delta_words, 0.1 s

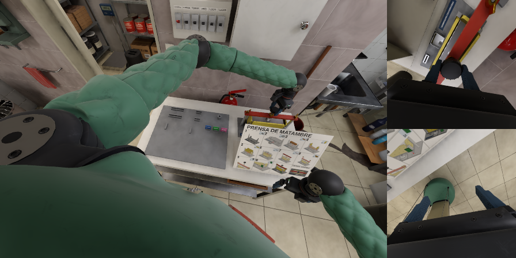R 430 695 93, 0 100 0, 88 0 -48, 110. L 484 654 545, -1 100 0, -17 0 99, 47. Base. Head 29 57. Camera 856, -1 84 54, 100 1 0

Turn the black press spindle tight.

R right 0 tipaway 0 L right 1 away 1 tipaway 0 open 15 B500500500
